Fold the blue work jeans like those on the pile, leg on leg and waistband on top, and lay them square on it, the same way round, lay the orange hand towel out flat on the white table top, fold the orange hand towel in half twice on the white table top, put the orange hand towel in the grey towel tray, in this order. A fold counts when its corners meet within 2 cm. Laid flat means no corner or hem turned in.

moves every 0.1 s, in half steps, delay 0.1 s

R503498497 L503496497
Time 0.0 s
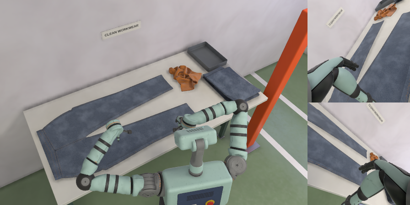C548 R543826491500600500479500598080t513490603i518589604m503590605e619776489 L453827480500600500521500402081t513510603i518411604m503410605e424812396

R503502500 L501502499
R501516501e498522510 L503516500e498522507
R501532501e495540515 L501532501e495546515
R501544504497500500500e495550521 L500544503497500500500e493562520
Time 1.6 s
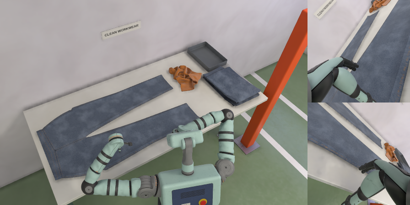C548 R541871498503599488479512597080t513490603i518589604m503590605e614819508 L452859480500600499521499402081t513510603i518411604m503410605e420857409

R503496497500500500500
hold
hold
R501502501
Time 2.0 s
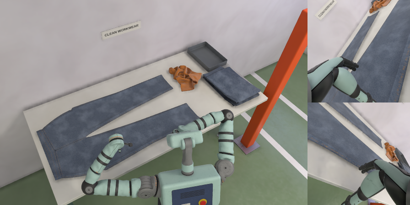C548 R541870498503599488479512597080t513490603i518589604m503590605e614821509 L453857479499600500521500402081t513510603i518411604m503410605e420858410

B503501503
B512504513
B525508527
B536512539
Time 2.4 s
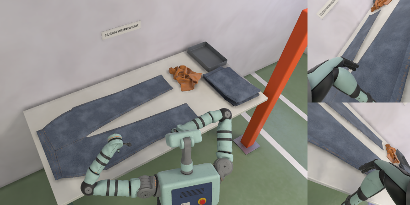C548 R537870500502599489477512597080t513490603i518589604m503590605e611821512 L449857479499600500523500403081t513510603i518411604m503410605e419858409

B544516548
L497500500501500499500 B550518555
B552519558
L503496494 B552519557
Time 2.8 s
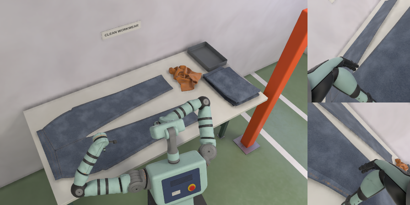C548 R507871514505599489462512592080t513490603i518589604m503590605e582821535 L424858479500600500538500408081t513510603i518411604m503410605e407858406

B547517552
B540514544
B529510532
B517506519
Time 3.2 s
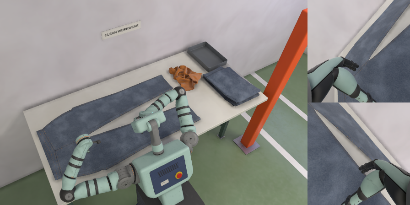C548 R478871522507599489449513585080t513490603i518589604m503590605e547821554 L400858475500600500552500414081t513510603i518411604m503410605e394858399

hold
hold
hold
hold
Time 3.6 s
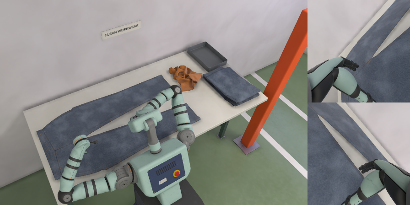C548 R475870522506599490447512584080t513490603i518589604m503590605e539821558 L398857473500600501553501415081t513510603i518411604m503410605e392858397

hold
hold
hold
hold
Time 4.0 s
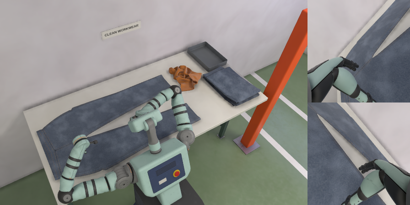C548 R474871522507599490447512584080t513490603i518589604m503590605e539821558 L398858474500600500553500415081t513510603i518411604m503410605e392858397

hold
hold
hold
R501498499497502500500
R503500497490504501500e505508506
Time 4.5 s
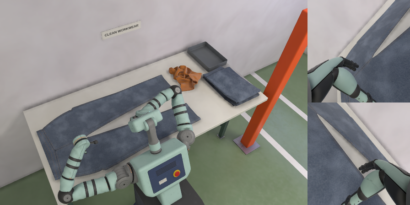C548 R474871522507599489447513584080t513490603i518589604m503590605e539821558 L398858474500600500553500415081t513510603i518411604m503410605e392858397

R502504496480508502500e512508508
R499506496473514503500e515512511
R498506491463520504500e516516512
R495504488453526505500e522520515
